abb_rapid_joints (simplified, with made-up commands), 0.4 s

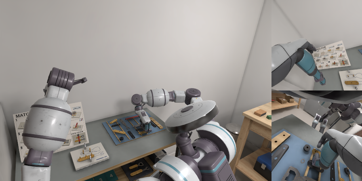R joints 138 49 -101 103 133 -99 -109, 607 -207 30, -3 1 -100, -96 28 3, 13, tips 24 35 133, 26 82 135, 8 54 92. L joints 145 68 -54 106 82 -97 38, 659 397 449, 24 -8 -97, -97 -4 -24, 119, tips 22 14 152, 30 -130 154, 6 -130 154. Torso joints 268. Base. Camera -163 690 884, 64 -65 -40, -70 -71 3
T_ROB_R: MoveAbsJ [138.3,49.2,-101.3,103.0,133.3,-99.4,-109.2], v10, fine, tool0;
T_ROB_R: g_MoveTo 13.3;
T_ROB_R: Set_thumb [23.8,34.6,132.7];
T_ROB_R: Set_index [25.7,82.2,135.0];
T_ROB_R: Set_middle [8.3,54.3,92.3];
T_ROB_L: MoveAbsJ [144.5,67.6,-53.7,105.6,81.8,-96.7,38.1], v10, fine, tool0;
T_ROB_L: g_MoveTo 119.0;
T_ROB_L: Set_thumb [21.5,13.7,151.9];
T_ROB_L: Set_index [29.9,-129.6,153.6];
T_ROB_L: Set_middle [5.8,-130.1,154.5];
Set_torso [268.2];
Set_base [0.0,0.0,0.0];

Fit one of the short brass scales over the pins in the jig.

T_ROB_R: MoveAbsJ [137.7,49.1,-101.2,102.9,132.8,-99.4,-109.7], v10, fine, tool0;
T_ROB_R: g_MoveTo 16.1;
T_ROB_R: Set_thumb [24.8,31.6,132.7];
T_ROB_R: Set_index [25.7,84.2,135.0];
T_ROB_R: Set_middle [8.0,54.5,92.1];
T_ROB_L: MoveAbsJ [144.5,67.6,-53.7,105.5,81.7,-96.7,38.0], v10, fine, tool0;
Set_base [-0.1,-0.1,0.0];
